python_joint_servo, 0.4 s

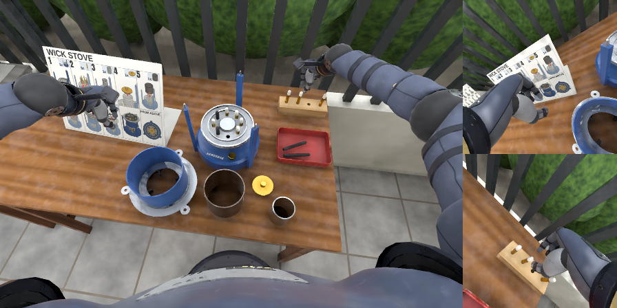R joints 66 34 -83 47 66 -37 22, 728 -329 139, 0 0 -100, 100 0 0, 13, tips 15 27 124, 15 66 126, 6 44 74, -10 40 66, -21 40 59. L joints 69 66 -82 116 46 -62 60, 530 280 254, -1 0 -100, -100 0 1, 12, tips 15 -28 124, 15 -66 125, 6 -44 74, -10 -40 66, -21 -39 60. Torso joints 782. Base. Head -5 60. Camera 117 -6 736, 50 -4 -87, -9 -100 0
right.servo_j([1.158, 0.593, -1.441, 0.822, 1.151, -0.643, 0.381])
right.gripper.move(0.013)
right.move_thumb(0.015, 0.027, 0.124)
right.move_index(0.015, 0.066, 0.126)
right.move_middle(0.006, 0.044, 0.074)
right.move_ring(-0.010, 0.040, 0.066)
right.move_little(-0.021, 0.040, 0.059)
left.servo_j([1.200, 1.148, -1.431, 2.019, 0.803, -1.079, 1.043])
left.gripper.move(0.012)
left.move_thumb(0.015, -0.028, 0.124)
left.move_index(0.015, -0.066, 0.125)
left.move_middle(0.006, -0.044, 0.074)
left.move_ring(-0.010, -0.040, 0.066)
left.move_little(-0.021, -0.039, 0.060)
torso.move(0.782)
base.move(0.000, 0.000, 0.000)
head.move(-0.087, 1.047)

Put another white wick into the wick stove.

right.servo_j([1.135, 0.563, -1.434, 0.768, 1.160, -0.613, 0.353])
right.move_thumb(0.015, 0.027, 0.125)
right.move_index(0.015, 0.067, 0.126)
right.move_middle(0.006, 0.044, 0.075)
left.servo_j([1.200, 1.148, -1.431, 2.017, 0.804, -1.078, 1.042])
left.move_index(0.015, -0.065, 0.125)
left.move_middle(0.006, -0.044, 0.075)
head.move(-0.085, 1.045)
